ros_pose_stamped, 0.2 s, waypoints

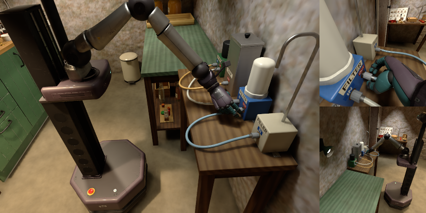R 743 -159 848, 63 2 -78, 5 -100 1, 28, tips 15 25 124, 24 68 125, 6 68 125, -10 41 62, -22 39 56. Base. Camera 434 -797 1402, -3 78 -62, 100 -2 -7
pose: {position: {x: 0.7429, y: -0.1589, z: 0.8476}, orientation: {x: -0.942, y: -0.022, z: -0.334, w: 0.005}}
gripper: {position: 0.0281}
thumb: {thumb_x: 0.0149, thumb_y: 0.0250, thumb_z: 0.1242}
index: {index_x: 0.0242, index_y: 0.0678, index_z: 0.1251}
middle: {middle_x: 0.0064, middle_y: 0.0684, middle_z: 0.1254}
ring: {ring_x: -0.0097, ring_y: 0.0409, ring_z: 0.0623}
little: {little_x: -0.0218, little_y: 0.0389, little_z: 0.0558}
base: {forward: 0.0000, left: 0.0000, turn_left: 0.000}

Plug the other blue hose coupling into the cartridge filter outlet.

pose: {position: {x: 0.7414, y: -0.1587, z: 0.8479}, orientation: {x: -0.939, y: -0.022, z: -0.342, w: 0.007}}
gripper: {position: 0.0272}
thumb: {thumb_x: 0.0151, thumb_y: 0.0253, thumb_z: 0.1242}
index: {index_x: 0.0242, index_y: 0.0679, index_z: 0.1251}
middle: {middle_x: 0.0059, middle_y: 0.0681, middle_z: 0.1254}
ring: {ring_x: -0.0097, ring_y: 0.0413, ring_z: 0.0640}
little: {little_x: -0.0212, little_y: 0.0390, little_z: 0.0567}
base: {forward: -0.0002, left: 0.0000, turn_left: 0.000}
